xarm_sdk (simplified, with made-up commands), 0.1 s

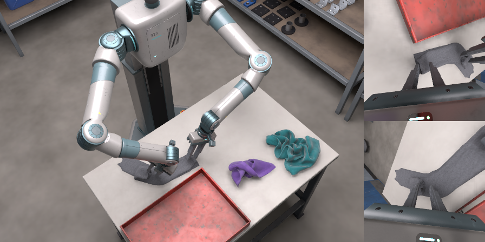R 453 -357 51, -40 -19 -90, 81 39 -45, 34. L 503 -162 41, -8 -39 -92, -19 -90 40, 34. Base. Camera 1274 -698 1690, -48 31 -82, 61 79 -6
right.set_servo_cartesian([452.8, -357.1, 50.5, -153.5, -0.1, 115.7])
right.set_gripper_position(227)
left.set_servo_cartesian([503.5, -161.9, 41.1, 156.4, -0.2, -11.7])
left.set_gripper_position(223)
base.move(0.0, 0.0, 0.0)

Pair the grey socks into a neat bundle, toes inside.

right.set_servo_cartesian([444.8, -361.3, 78.7, -160.6, 0.1, 115.7])
left.set_servo_cartesian([507.3, -146.1, 72.2, 159.7, 0.0, -11.8])
base.move(0.1, 0.1, 0.0)
